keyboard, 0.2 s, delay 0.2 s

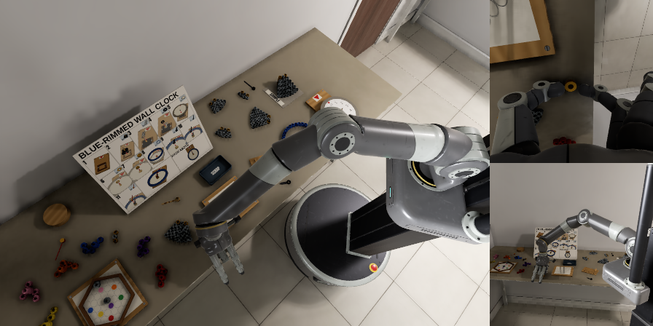R -25 1039 163, 4 100 -7, 53 -8 -85, 22, tips 0 -24 158, 30 125 157, 0 22 160, -30 124 157. Base. Camera 1049, 7 90 43, 100 -8 0

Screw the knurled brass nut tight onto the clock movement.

> f1 x11 thumb 0 1 0 middle 0 -1 0
